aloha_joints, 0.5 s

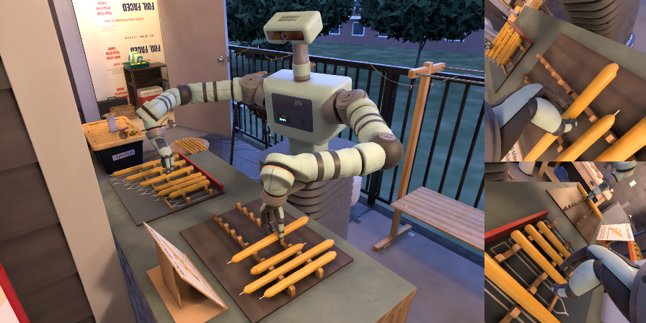R joints 77 65 -61 86 130 -83 -22, 552 -228 948, 1 -17 -99, 18 97 -17, 28, tips 12 19 104, 18 59 105, 3 59 106. L joints 75 62 -59 80 130 -103 -37, 549 283 919, 9 39 -92, 18 90 40, 15, tips 13 -25 104, 17 -53 105, 3 -53 105. Torso joints 218. Base. Camera 1080 711 1468, -63 -64 -44, -70 71 -4
[1.305, 1.075, -1.028, 1.401, 2.261, -1.793, -0.637, 0.18, 0.013, -0.025, 0.104, 0.017, -0.053, 0.105, 0.003, -0.053, 0.105, 1.343, 1.137, -1.061, 1.508, 2.266, -1.447, -0.388, 0.34, 0.012, 0.019, 0.104, 0.018, 0.059, 0.105, 0.003, 0.059, 0.106, 0.218, 0.000, 0.000, 0.000]

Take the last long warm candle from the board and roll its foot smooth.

[1.254, 1.056, -0.939, 1.711, 2.100, -1.498, -0.447, 0.00, 0.015, -0.043, 0.098, 0.017, -0.040, 0.100, 0.004, -0.048, 0.103, 1.498, 1.038, -1.134, 1.724, 2.020, -1.373, -0.136, 0.34, 0.012, 0.019, 0.104, 0.018, 0.059, 0.105, 0.004, 0.059, 0.106, 0.219, 0.000, 0.000, 0.000]
